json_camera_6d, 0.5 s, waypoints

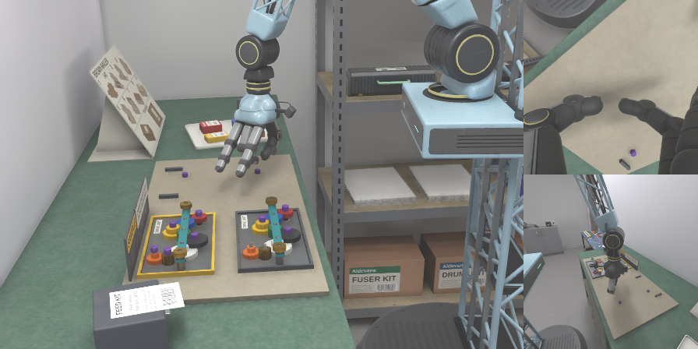R -5 -36 1617, 2 94 34, -58 29 -76, 21, tips 0 -23 158, 30 122 159, 0 21 160, -30 124 158. Base. Camera 639, -3 -93 -37
{"arm": {"position": [-0.005, -0.036, 1.617], "rotation": [0.815, 0.184, -0.550, -0.579, 0.287, -0.763], "gripper": 0.021, "thumb": [0.000, -0.023, 0.158], "index": [0.030, 0.122, 0.159], "middle": [0.000, 0.021, 0.160], "ring": [-0.030, 0.124, 0.158]}, "base": [0.000, 0.000, 0.000]}

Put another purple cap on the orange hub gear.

{"arm": {"position": [-0.014, -0.042, 1.680], "rotation": [0.777, 0.211, -0.594, -0.630, 0.285, -0.723], "gripper": 0.021, "thumb": [0.000, -0.023, 0.157], "index": [0.030, 0.126, 0.156], "middle": [0.000, 0.021, 0.160], "ring": [-0.030, 0.125, 0.157]}, "base": [0.000, 0.000, 0.000]}
